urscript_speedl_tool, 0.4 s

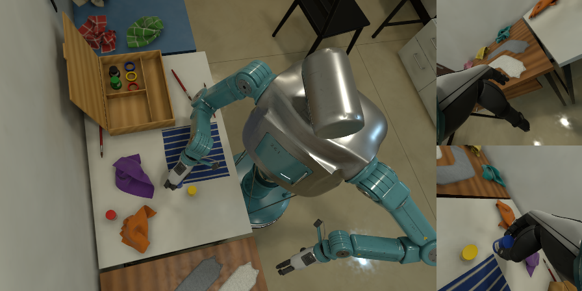R -8 1147 297, 1 100 -1, -74 0 -67, 29, tips 15 23 124, 21 67 125, 4 69 125. L 420 1182 26, 0 100 1, 84 -1 54, 96, tips 15 12 123, 21 -106 124, 4 -106 125. Base. Camera 1275, 11 92 36, 99 -12 0

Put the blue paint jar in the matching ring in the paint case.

speedl(in_tool([-0.221, -0.004, -0.010, 0.01, 0.00, 0.31]), a=5) # right
rq_move(216) # right
set_thumb([0.000, 0.000, 0.000]) # right
set_index([0.000, 0.000, 0.000]) # right
set_middle([0.000, 0.000, 0.000]) # right
speedl(in_tool([0.000, 0.000, 0.000, 0.00, 0.00, 0.00]), a=5) # left
rq_move(0) # left
set_thumb([0.000, 0.000, 0.000]) # left
set_index([0.000, 0.000, 0.000]) # left
set_middle([0.000, 0.000, 0.000]) # left
set_base([0.000, 0.000, 0.000])
